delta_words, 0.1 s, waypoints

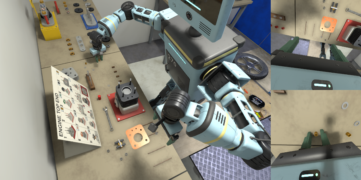R -211 908 942, 0 100 -1, -78 -1 -62, 30. L 166 631 262, 0 100 0, -40 0 92, 110. Base. Camera 920, 7 81 59, 100 -8 0

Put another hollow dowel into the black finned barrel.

R up 7 tipaway 0 L right 0 tipaway 1 B500500500
